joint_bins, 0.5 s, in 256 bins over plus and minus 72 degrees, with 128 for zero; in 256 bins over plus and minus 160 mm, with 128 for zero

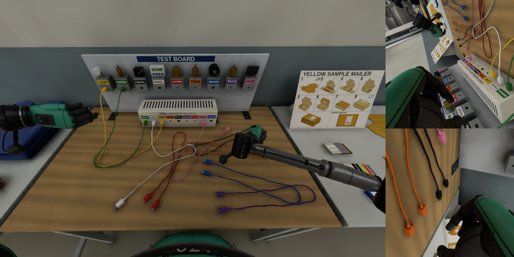R joints 50 49 -77 113 1 -104 37, 452 -292 97, -3 -81 -58, 100 2 -8, 15, tips 15 26 124, 15 68 126, 6 44 74, -10 40 66, -22 39 59. L joints -9 63 19 98 128 -64 -149, 488 366 244, 88 -29 -37, 33 94 6, 12, tips 16 -28 124, 15 -66 125, 7 -43 74, -10 -40 66, -22 -39 59. Torso joints 309. Base. Head 0 43. Camera 110 0 565, 69 0 -73, 0 -100 0

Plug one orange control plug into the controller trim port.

122 124 128 115 126 129 138 40 128 128 128 128 128 128 128 128 128 128 128 128 128 128 128 128 128 128 128 128 128 128 32 128 128 128 128 128 128 128 128 128 128 128 128 128 128 128 128 128 128 128 128 128
